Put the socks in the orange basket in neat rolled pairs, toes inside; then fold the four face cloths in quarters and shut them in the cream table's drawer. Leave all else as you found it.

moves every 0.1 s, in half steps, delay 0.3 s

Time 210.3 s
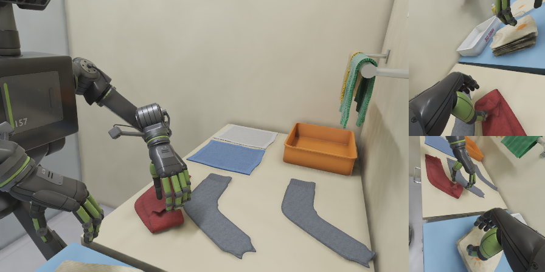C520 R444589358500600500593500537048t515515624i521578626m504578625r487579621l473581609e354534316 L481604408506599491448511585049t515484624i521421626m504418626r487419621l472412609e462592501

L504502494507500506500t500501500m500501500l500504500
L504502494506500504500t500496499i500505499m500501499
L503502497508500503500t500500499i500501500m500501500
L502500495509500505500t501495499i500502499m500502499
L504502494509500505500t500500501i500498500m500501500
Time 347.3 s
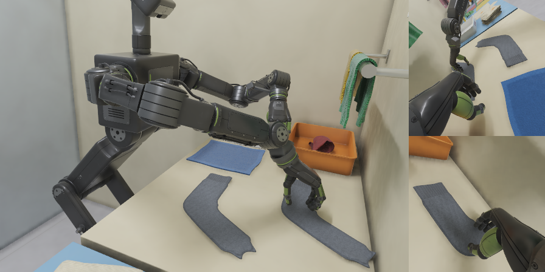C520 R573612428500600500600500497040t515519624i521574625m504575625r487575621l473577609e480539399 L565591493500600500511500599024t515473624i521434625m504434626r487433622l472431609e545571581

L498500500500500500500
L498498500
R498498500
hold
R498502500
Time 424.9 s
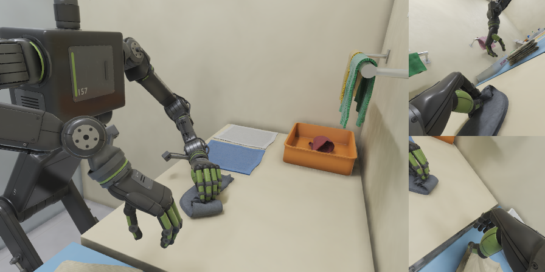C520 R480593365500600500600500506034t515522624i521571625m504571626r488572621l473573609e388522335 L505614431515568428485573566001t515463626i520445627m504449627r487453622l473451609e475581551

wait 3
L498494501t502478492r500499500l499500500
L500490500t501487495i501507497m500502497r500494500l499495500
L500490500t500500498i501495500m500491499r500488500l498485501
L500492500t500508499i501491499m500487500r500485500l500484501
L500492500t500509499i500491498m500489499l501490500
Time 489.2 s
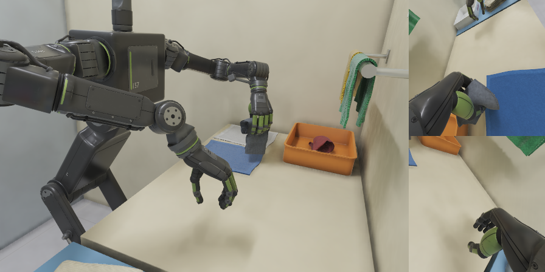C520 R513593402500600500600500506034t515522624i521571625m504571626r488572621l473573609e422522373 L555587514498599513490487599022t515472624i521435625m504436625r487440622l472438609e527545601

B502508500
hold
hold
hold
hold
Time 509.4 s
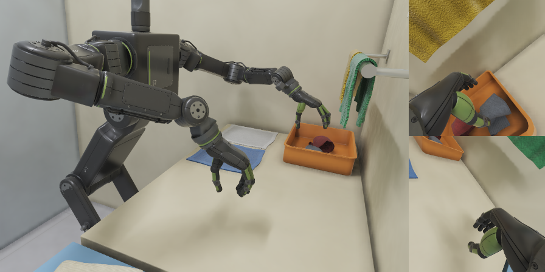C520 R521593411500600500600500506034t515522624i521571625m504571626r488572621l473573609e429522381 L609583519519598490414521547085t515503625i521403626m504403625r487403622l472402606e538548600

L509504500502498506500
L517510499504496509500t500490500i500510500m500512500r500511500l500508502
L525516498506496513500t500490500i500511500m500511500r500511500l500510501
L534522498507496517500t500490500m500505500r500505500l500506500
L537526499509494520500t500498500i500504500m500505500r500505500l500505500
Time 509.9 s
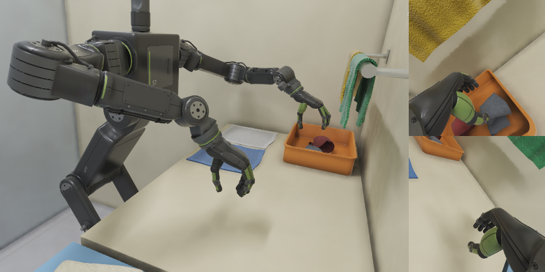C520 R521593412500600500600500506034t515522624i521571625m504571626r488572621l473573609e429522381 L611584519515599492413517546063t515493625i521414626m504415625r487415622l473411609e540548597

L534528498509494520500t500498500i500502500l500504500
L531530497511494519500i500502500m500501500
L527530497511492519500t500494499i500505499m500501499
L524530496511492519500t500498500i500502500m500501500
L521532498509494520500i500499500
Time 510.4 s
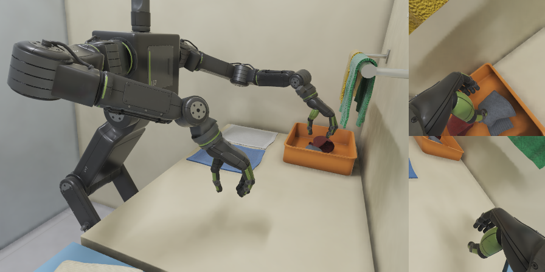C520 R521593411500600500600500506034t515522624i521571625m504571626r488572621l473573609e429522381 L620592519497600500409497542047t515485625i521423626m504423625r487423622l473421609e546548584

L518534496509494520500
L513536499509494516500
L508536499507496510500
L506538499
L504536498
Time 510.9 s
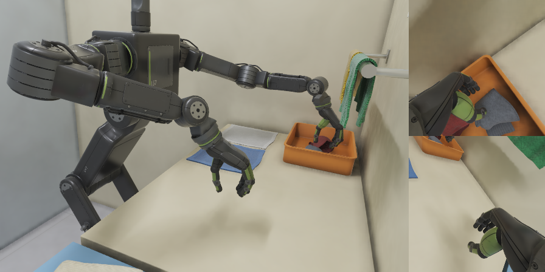C520 R521593411500600500600500506034t515522624i521571625m504571626r488572621l473573609e429522381 L624601518478597508409477535044t515483625i521424626m504424625r487423622l473421609e550546565

L503536501500500500500
L501532502
L498522501
L498512501
L499504503
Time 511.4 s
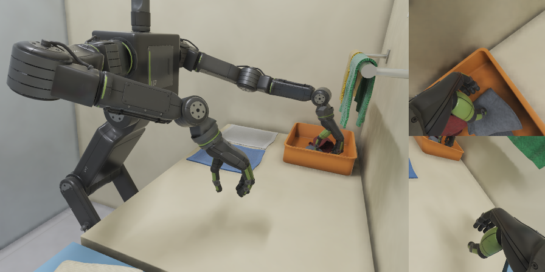C520 R521593411500600500600500506034t515522624i521571625m504571626r488572621l473573609e428522381 L626612518475596509410474534044t515483625i521424626m504424625r487423622l473421609e549548556

Lt500499499
L496500502t500498499
hold
hold
Lt500498500
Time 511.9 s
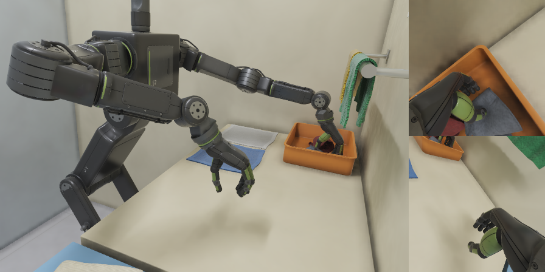C520 R521593411500600500600500506034t515522624i521571625m504571626r488572621l473573609e428522381 L626613517476597509410474534045t515484624i521424626m504424625r487423622l473421609e549548555

hold
Lt500497500
L497498503
L493498505
L490500507499498498500
L486500508499496498500
L482500510
L481500512500498500500t500500501
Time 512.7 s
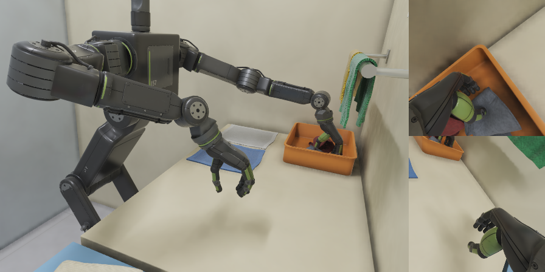C520 R521593411500600500600500506034t515522624i521571625m504571626r488572621l473573609e429522381 L625613518476597509409474534043t515482624i521424626m504424625r487423622l473421609e549549558

L481500512500496500500t500501501
L481500511
L481500511500496500500t500502500
L479500511e499500527
L480500513
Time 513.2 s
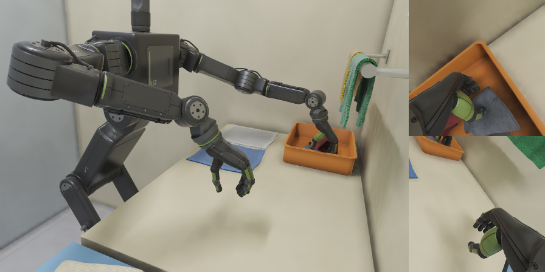C520 R521593411500600500600500506034t515522624i521571625m504571626r488572621l473573609e429522381 L621613520476597509408475531042t515481625i521424626m504424625r487423622l473421609e548551565

L481500511498498501500t501502500
L482500510498496501500
L484500509500496500500
L488500507
L492500506
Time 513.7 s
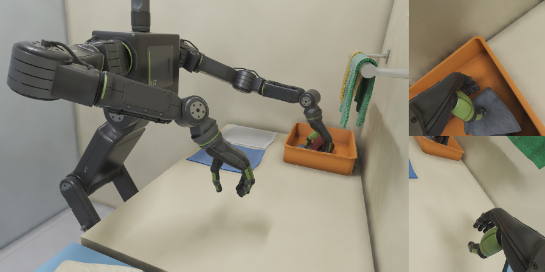C520 R521593411500600500600500506034t515522624i521571625m504571626r488572621l473573609e429522381 L617613522476597508408474529044t515483624i521424626m504424625r487423622l473421609e547552573

hold
L496500502t499500500
hold
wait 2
L492498506502500504500t500496500i500505500m500505500r500505500l500505500
L485498506501500508500t500495500
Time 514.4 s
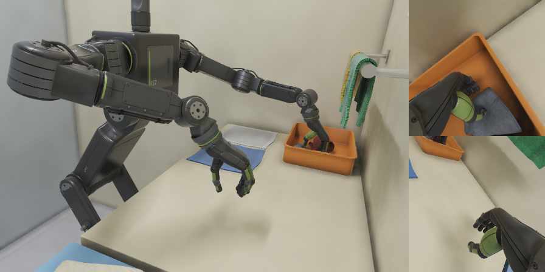C520 R521593411500600500600500506034t515522624i521571625m504571626r488572621l473573609e429522381 L615613523475597508407474528044t515483624i521424626m504424625r487423622l473421609e546553576

L482498508502500510500t500495500i500505500m500505500r500506500l500505500
L482498508502500510500t500496500i500505500m500505500r500506500l500505500
L483496507504500509500t500497500
L483496507503500507500t500499500i500502500m500501500r500506500l500506500
L487498506501500506500t500495499i500504499m500502499r500506500l500506500
Lt501490498i500506499m500503499l500505500
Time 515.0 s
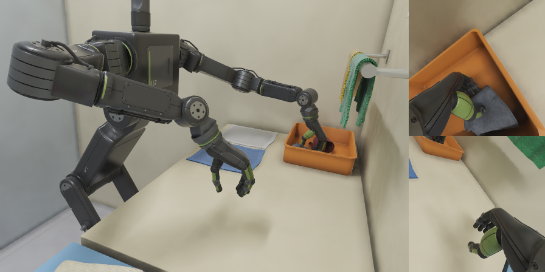C520 R521593411500600500600500506034t515522624i521571625m504571626r488572621l473573609e429522381 L611613524469595509409467527031t515476624i521430626m504430625r487430622l472428609e546552576

L496498502t501490498i500506499m500504499
Lr500502500l500502500
Lt500498500m500502500r500503500l500502500
Lt499501500l500503500
Lr500502500
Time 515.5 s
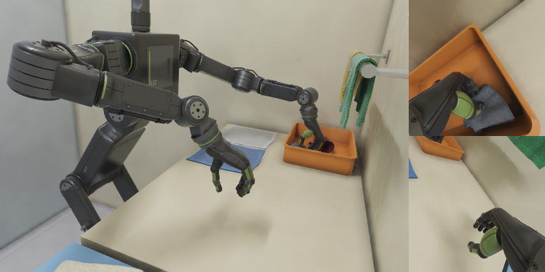C520 R521593411500600500600500506034t515522624i521571625m504571626r488572621l473573609e429522381 L609613525464593510411463527015t516467623i521438625m504435624r487438622l472436609e546552576

Lt499502501i500500501r500502500
Li500499501
L498494501t500502501l500501500
L498488501i500501500m500501501r500501500l500502500
L501478502500500496500
L503466501499500494500r500501500
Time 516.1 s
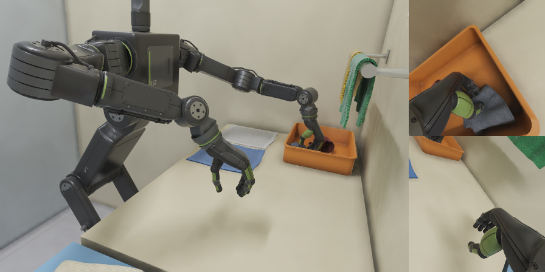C520 R521593411500600500600500506034t515522624i521571625m504571626r488572621l473573609e429522381 L609613525464593511411463527017t515469624i521438625m504437624r487441622l472439609e546552576

L501456502497500493500m500501500r500502499
L498448501497500493500t500499500l500501500
L495446498497502488500r500501500
L489444496495506483500t500504500i500494500m500495500r500493500l499489500
L481446491492510482500l499490500
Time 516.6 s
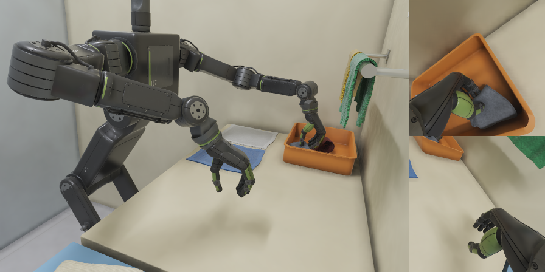C520 R521593411500600500600500506034t515522624i521571625m504571626r488572621l473573609e429522381 L609604525469595509409468527017t515470624i521438625m504438625r487444621l472441609e546549580

L475448487492512482500r500493500l501493500
L473452483492512482500m500498500r500494500l501497500e492488532
L473456483494512481500
L475460487492512482500
L477464488489512481500
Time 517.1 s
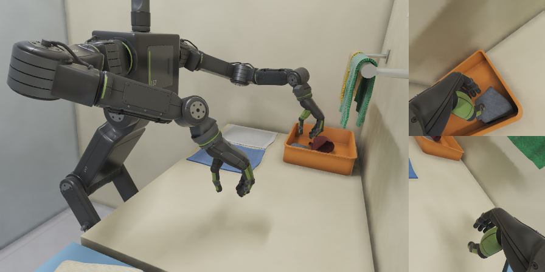C520 R521593411500600500600500506034t515522624i521571625m504571626r488572621l473573609e429522381 L606591522485599506408483536025t515474624i521433625m504433625r487436621l472432609e544547587

L480468489489512481500
L480470489489512481500
L483474490489510481500
L485480491490510482500
L489486494493508488500
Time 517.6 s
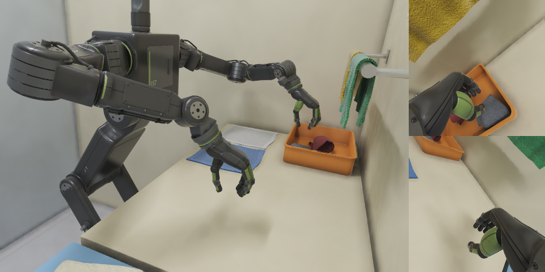C520 R521593411500600500600500506034t515522624i521571625m504571626r488572621l473573609e429522381 L601581517505600497412506547026t515474624i521433625m504432625r487432621l472430609e541546597

L491490495495504493500
L495496498497502497500
hold
hold
hold
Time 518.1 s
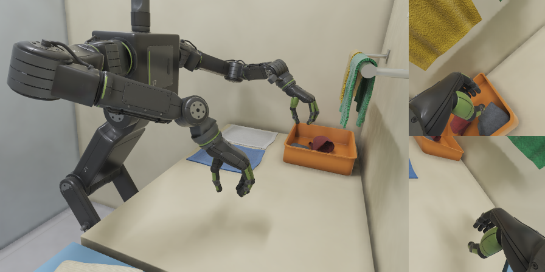C520 R521593411500600500600500506034t515522624i521571625m504571626r488572621l473573609e429522381 L599578515515599491416517551026t515474624i521433625m504432625r487432621l472430609e538546601

E490496
E467487
E434474
E401461
E376451
E364446
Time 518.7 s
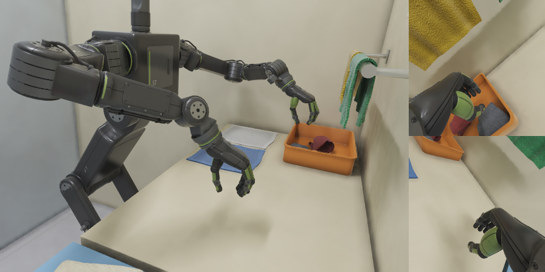C520 R521593411500600500600500506034t515522624i521571625m504571626r488572621l473573609e429522381 L599578515515599491416517552026t515474624i521433625m504432625r487432621l472430609e538546601

R499498501 E366446
E384453
E414465
hold
hold
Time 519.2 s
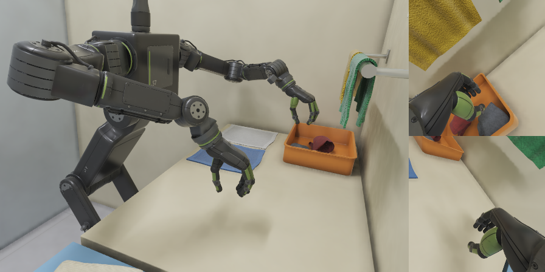C520 R521593411500600500600500506034t515522624i521571625m504571626r488572621l473573609e429522381 L599578515515599491416517552026t515474624i521433625m504432625r487432621l472430609e538546601

hold
hold
hold
hold
hold
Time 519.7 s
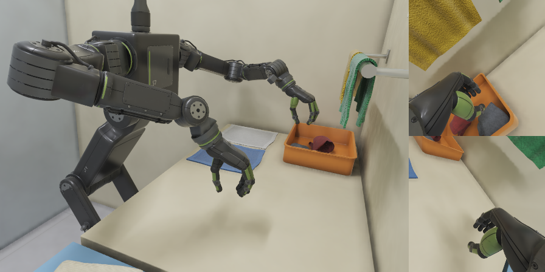C520 R521593412500600500600500506034t515522624i521571625m504571626r488572621l473573609e429522381 L599578515515599491416517552026t515474624i521433625m504432625r487432621l472430609e538546601

E503501
E521506
E551513
E586522
E615529
E633534
E637535
E625532
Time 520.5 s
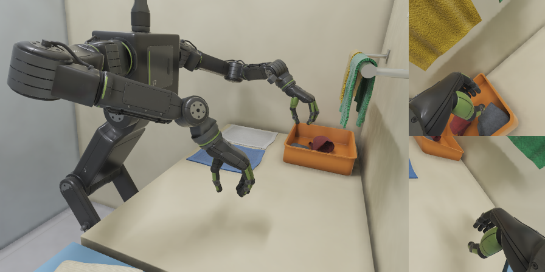C520 R521593411500600500600500506034t515522624i521571625m504571626r488572621l473573609e429522381 L599578515515599491416517552026t515474624i521433625m504432625r487432621l472430609e538546601

E599525
E563516
hold
hold
hold
